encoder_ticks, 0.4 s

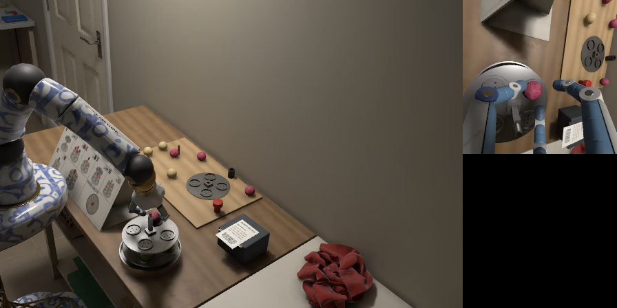R joints 85 33 28 102 15 54 -49, 357 -340 1000, 36 30 -88, 89 -38 23, 50, tips 0 -33 146, 29 16 147, -29 17 147. Torso joints 577. Base. Camera -181 -1222 1861, 58 62 -53, 77 -64 9
3017,2419,2372,3211,2223,2666,1485,50,0,-33,146,29,16,147,-29,17,147,577,0,0,2048

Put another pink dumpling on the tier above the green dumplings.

2912,2382,2371,3179,2245,2653,1644,50,0,-32,146,29,16,147,-29,17,147,577,0,0,2048
